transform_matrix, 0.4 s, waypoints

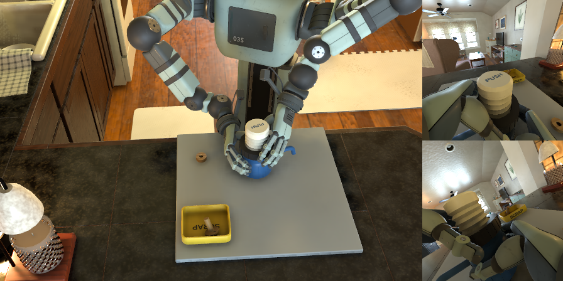R 498 174 966, 22 96 -16, 98 -22 2, 73, tips 13 -3 105, 17 83 105, 3 82 106, -11 82 103. L 497 173 1009, 35 -60 -72, -86 -50 0, 81, tips 7 23 97, 18 -95 102, 3 -98 104, -12 -102 97. Base. Camera 1273 394 1799, -66 -29 -69, -38 93 -3
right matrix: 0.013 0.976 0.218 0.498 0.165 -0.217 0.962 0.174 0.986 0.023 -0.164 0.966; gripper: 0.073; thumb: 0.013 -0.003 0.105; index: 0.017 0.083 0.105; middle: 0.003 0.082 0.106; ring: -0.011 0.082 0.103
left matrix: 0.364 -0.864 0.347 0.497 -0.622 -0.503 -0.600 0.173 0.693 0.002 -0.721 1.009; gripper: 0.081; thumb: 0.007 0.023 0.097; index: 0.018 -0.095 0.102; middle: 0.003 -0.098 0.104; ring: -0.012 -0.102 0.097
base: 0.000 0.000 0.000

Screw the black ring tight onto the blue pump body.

right matrix: 0.014 0.976 0.217 0.498 0.166 -0.216 0.962 0.174 0.986 0.023 -0.165 0.967; gripper: 0.058; thumb: 0.012 0.025 0.106; index: 0.016 0.070 0.106; middle: 0.005 0.068 0.106; ring: -0.010 0.076 0.104
left matrix: 0.619 -0.518 0.590 0.498 -0.371 -0.856 -0.361 0.174 0.692 0.004 -0.722 1.010; thumb: 0.007 0.024 0.097; index: 0.018 -0.097 0.101; middle: 0.003 -0.099 0.104; ring: -0.012 -0.101 0.098
